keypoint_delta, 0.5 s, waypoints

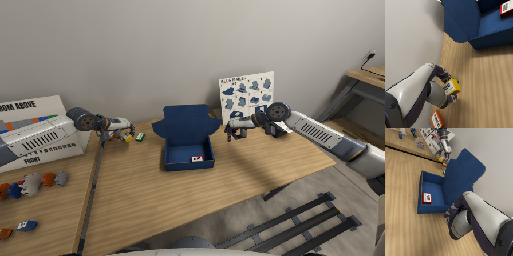R 175 460 385, -19 98 -6, -89 -14 42, 0, tips 21 44 80, 18 47 124, 6 43 74, -10 40 66, -22 39 60. L -334 496 434, -12 99 11, -66 0 -75, 31, tips 15 -22 124, 24 -68 125, 6 -68 125, -10 -41 58, -21 -40 52. Base. Head 0 45. Camera 615, 0 71 71, 100 0 0

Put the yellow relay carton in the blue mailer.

R500500500t500500500i500500500m500500500r500500500l500500500 L629499431513501529510501485t501479495i499509497m500510497r499499499l500498498 B500500500
